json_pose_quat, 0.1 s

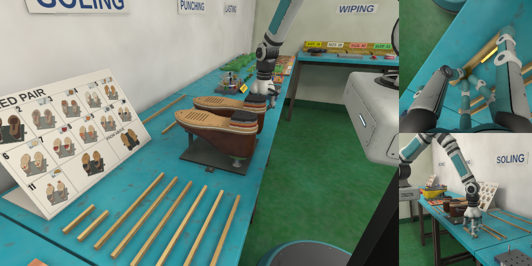R 411 -346 831, 0 1 -100, 98 -20 0, 11, tips 0 -12 146, 95 -31 143, 8 11 146, -9 13 145, -96 -31 142. Base. Camera 293 574 1209, 36 -80 -48, -92 -40 -1
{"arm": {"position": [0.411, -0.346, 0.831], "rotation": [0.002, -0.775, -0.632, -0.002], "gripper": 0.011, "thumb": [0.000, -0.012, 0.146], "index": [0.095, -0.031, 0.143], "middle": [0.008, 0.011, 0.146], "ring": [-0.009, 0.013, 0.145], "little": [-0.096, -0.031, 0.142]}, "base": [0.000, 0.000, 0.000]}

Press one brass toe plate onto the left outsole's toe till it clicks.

{"arm": {"position": [0.411, -0.346, 0.835], "gripper": 0.000, "thumb": [0.000, -0.008, 0.143], "index": [0.100, -0.032, 0.140], "middle": [0.006, 0.008, 0.144], "ring": [-0.007, 0.010, 0.144], "little": [-0.090, -0.029, 0.145]}}
